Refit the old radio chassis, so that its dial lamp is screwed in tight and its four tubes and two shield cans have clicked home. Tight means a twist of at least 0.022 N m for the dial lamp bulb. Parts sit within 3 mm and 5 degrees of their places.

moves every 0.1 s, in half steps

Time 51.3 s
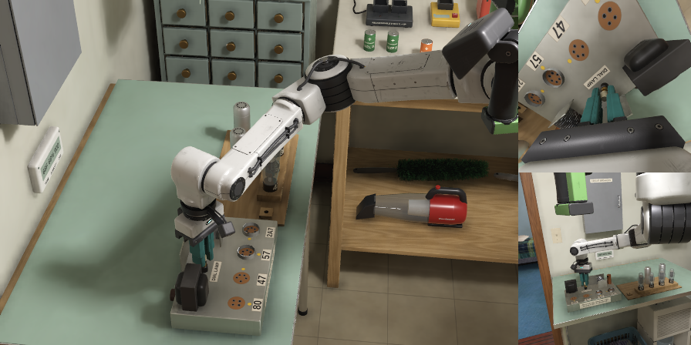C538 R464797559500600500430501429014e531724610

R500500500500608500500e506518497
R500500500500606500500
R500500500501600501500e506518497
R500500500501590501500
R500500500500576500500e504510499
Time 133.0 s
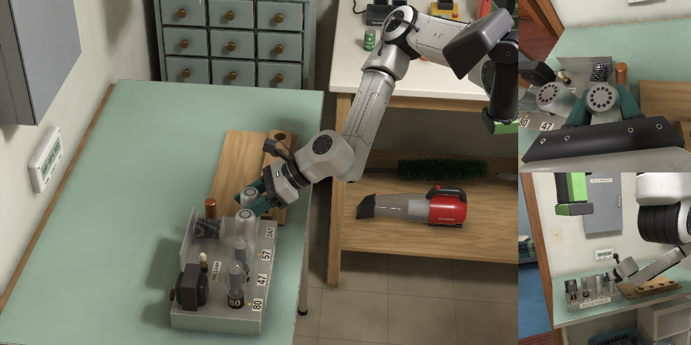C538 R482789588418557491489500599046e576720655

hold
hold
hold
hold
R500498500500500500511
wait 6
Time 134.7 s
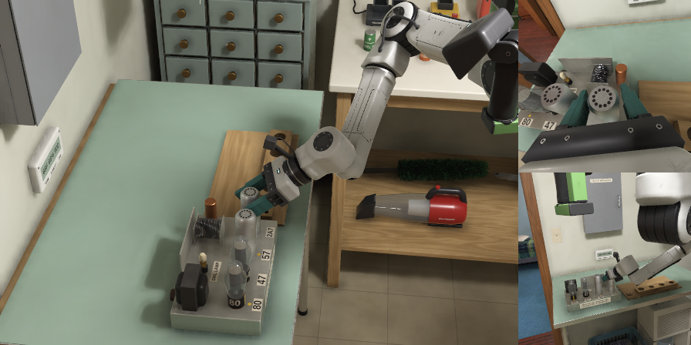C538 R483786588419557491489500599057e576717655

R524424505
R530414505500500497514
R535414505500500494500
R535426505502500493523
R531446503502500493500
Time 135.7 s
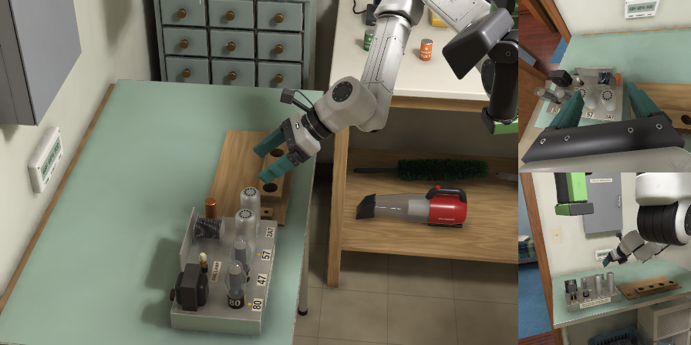C538 R494761590422562491489500599080e581689660

hold
hold
hold
hold
hold
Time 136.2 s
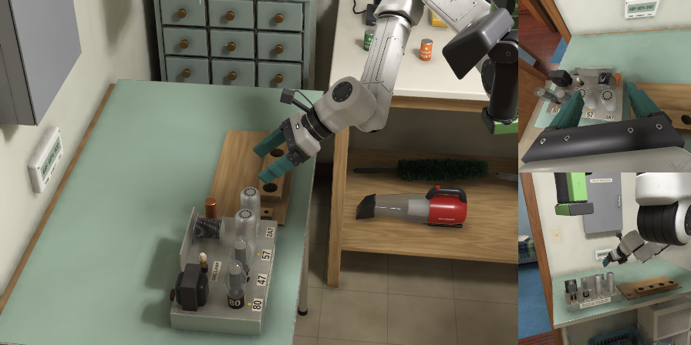C538 R494761590422562491489500599080e581689660

done
